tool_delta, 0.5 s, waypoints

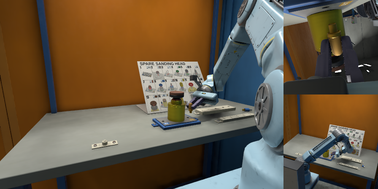R 209 163 605, -76 45 -47, 52 0 -85, 15. Camera 229, 0 18 98, 100 1 0

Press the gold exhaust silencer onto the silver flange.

R510494514490490495486
